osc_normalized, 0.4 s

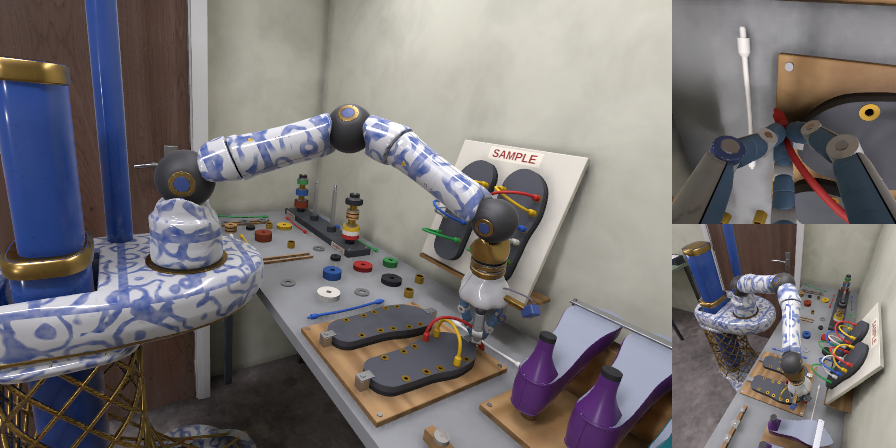R 543 -369 54, 23 8 -97, -88 43 -17, 2, tips 0 -7 148, 9 6 148, -8 4 147. Base. Camera -55 -769 451, 50 82 -29, 86 -49 9

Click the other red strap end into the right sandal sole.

[-0.196, -0.092, 0.265, 0.039, 0.221, -0.030, 0.18, 0.000, 0.000, 0.000, 0.001, 0.004, 0.006, 0.000, 0.000, 0.000, 0.000, 0.000, 0.000]
